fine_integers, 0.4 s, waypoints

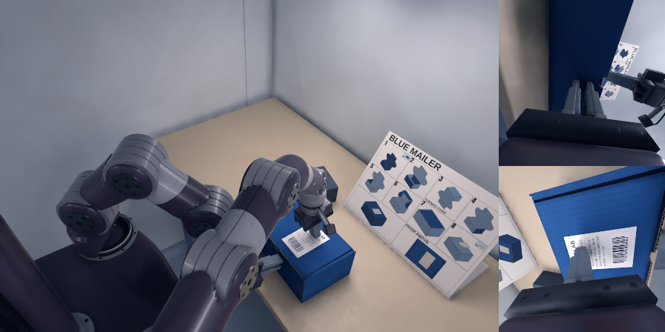R 563 58 127, 17 0 -99, -99 1 -17, 0. L 431 62 81, 95 0 -31, 31 -1 95, 12. Base. Camera 77 -409 951, 38 65 -66, 85 -53 -3
56321,5836,12731,-21183,21506,-1801,0,43090,6196,8104,14477,14332,10457,1223,0,0,0

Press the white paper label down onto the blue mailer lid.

55768,5817,12307,-21226,21582,-1692,5,43211,6194,8078,14482,14346,10442,1225,-19,-2,-1
